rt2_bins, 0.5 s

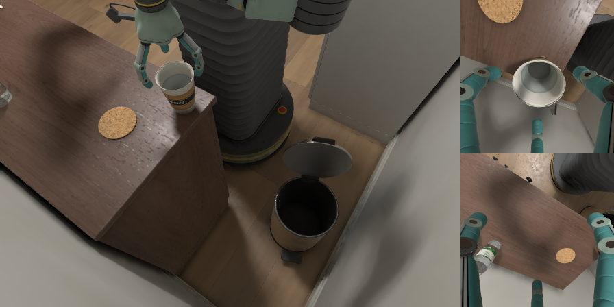R 449 -218 1136, 0 0 -100, 0 100 0, 142, tips 0 -82 147, 71 41 147, -71 41 147. L 452 143 1002, 4 -1 -100, -61 -79 -2, 110, tips 0 63 147, 55 -32 147, -54 -31 147. Camera 750 545 1480, -35 -31 -88, -56 82 -6

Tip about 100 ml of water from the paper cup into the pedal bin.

0 128 128 128 128 128 128 0 128 128 128 128 128 128 128 128 128 126 129 95 128 128 128 80 128 122 128 123 131 128 131 131 128
